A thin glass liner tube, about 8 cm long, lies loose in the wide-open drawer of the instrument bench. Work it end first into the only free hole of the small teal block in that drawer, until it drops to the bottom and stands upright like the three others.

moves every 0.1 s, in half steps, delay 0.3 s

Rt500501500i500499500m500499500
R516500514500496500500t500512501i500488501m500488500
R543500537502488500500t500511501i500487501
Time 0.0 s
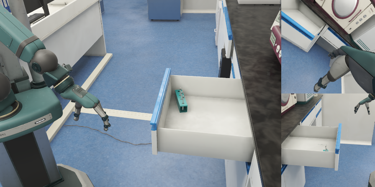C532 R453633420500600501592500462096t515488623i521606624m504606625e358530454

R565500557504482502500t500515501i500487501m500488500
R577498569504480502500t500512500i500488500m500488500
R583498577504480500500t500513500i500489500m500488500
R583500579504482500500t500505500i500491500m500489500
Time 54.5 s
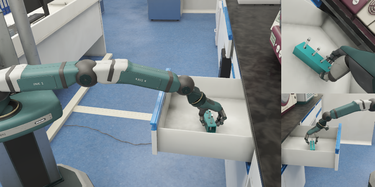C532 R565678467504600502600496503039t515520624i521574625m504574625e447608457

Rt500499500i500495500m500495500
Rt500502500i500499500m500499500
Rt500503499m500501499
R498500502
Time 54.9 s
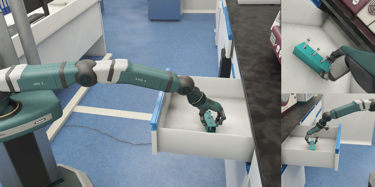C532 R565678467504600502600496503033t515522624i521569626m504569625e447608457

R496498504t500506499i500498499m500499499
R496498508t500504500i500497499m500498500
R494500510
R492500514502500500500
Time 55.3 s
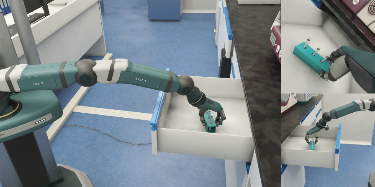C532 R564678467504600502600496503033t515522624i521569626m504570625e447608457

R490498516
R488498520
R486500522502500500500
R486500522502500500500
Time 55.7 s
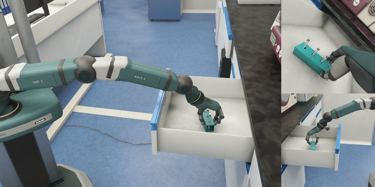C532 R563678469504600503600496503032t515522625i521569625m504569625e447605457

R488500522
R488500522502498500500
R486500524
R486498524502500500500
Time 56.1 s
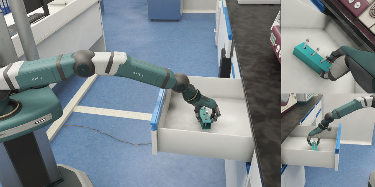C532 R561678473504600504600496503032t515522625i521569625m504569625e446600459

R486498524502500500500
R486500522502500502500
R486500522502500502500
R488500524502500500500
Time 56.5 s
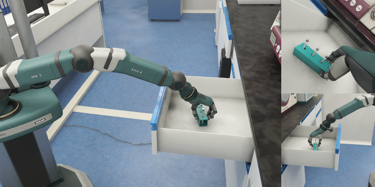C532 R558678478504600506600496504032t515522625i521569625m504569625e445596461

R488500524502500500500
R486500524502500500500
R486500522502500500500
R486498522502500500500
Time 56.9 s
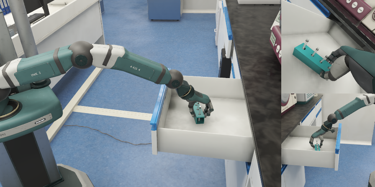C532 R556678483504600507600496504032t515522625i521569625m504569625e444593463

R486500522502498500500
R486500524
R488500524502500500500
R488500524504500500500
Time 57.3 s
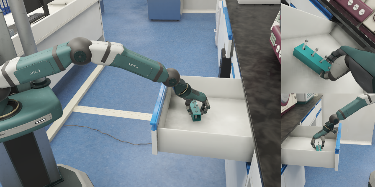C532 R553678488504600509600496505032t515522625i521569625m504569625e443590465

R486500522
R486500522
R486500524502500500500
R488498524502500500500
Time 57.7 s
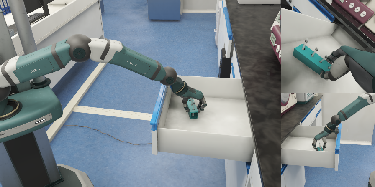C532 R550678492504599511600496505032t515522625i521569625m504569625e442588467

R488500520502500500500
R490500518502500500500
R490500516
R492500514
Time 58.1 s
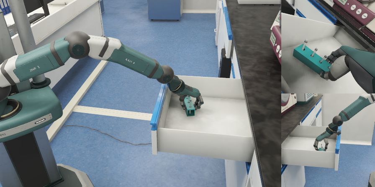C532 R548678497504599513600496506032t515522625i521569625m504569625e441586469

R494500510500500500500
hold
R498500502500500500500
hold
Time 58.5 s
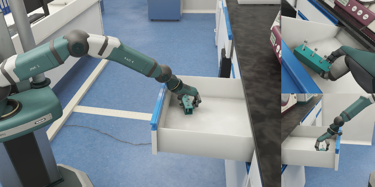C532 R546678500503599514600496506032t515522625i521569625m504569625e440585470

hold
Ri500498500
Rt500501500i500499500m500499500
Rt500499500i500501500m500501500
Rt500496500i500503500m500503500
Rt500495500i500505500m500506500
Rt500492500i500509500m500510500
R500498500t500495500m500508500
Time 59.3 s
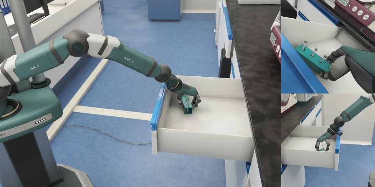C532 R546678500503599514600496506034t515521625i521570625m504570625e440585470

hold
Rm500501500
hold
R500496500t500495500i500505500m500505500
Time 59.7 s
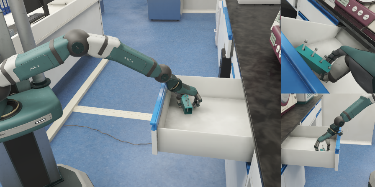C532 R546678501503599514600496506050t515514625i521578625m504579625e440585470

R500480498
R498460496
R496434490500502502500i500502500
R496418484
R494410478500504502500
R492410474500504504500
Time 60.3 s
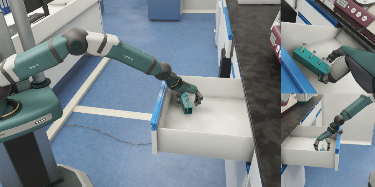C532 R546674500504599514600496506059t515510625i521583625m504584625e439582470

R487412466498504506500
R485416460498504506500
R481420452498506504500
R477428448500508504500
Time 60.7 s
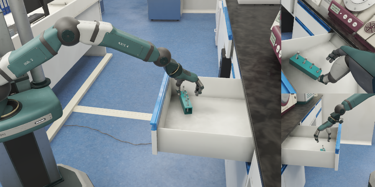C532 R544656496502599514600497503060t515509625i521584625m504584625e435572467

R477442448500508506500
R479458454500506506500
R488478472
R496492488
